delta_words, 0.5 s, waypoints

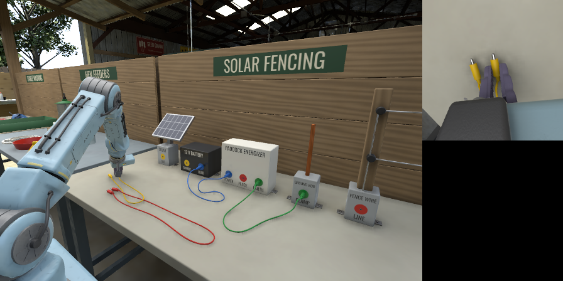R -463 409 955, -27 90 34, 79 1 61, 11. Base. Camera 427, 0 25 97, 100 0 0

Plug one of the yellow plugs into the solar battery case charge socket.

R right 2 up 109 cw 7 close 11 B500500500
